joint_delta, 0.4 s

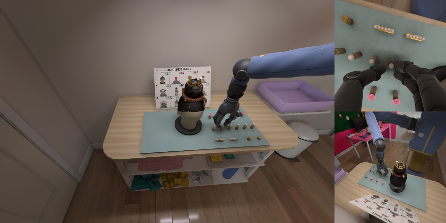R joints 112 34 -125 105 -64 11 43, 757 -210 59, 0 0 -100, -42 91 0, 18, tips 0 -21 176, 15 20 178, -15 19 178. Torso joints 584. Base. Camera 139 11 658, 73 15 -66, 20 -98 0

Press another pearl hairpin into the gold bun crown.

R500500500500500500500487t500507500i500493500m500492500 B500500500
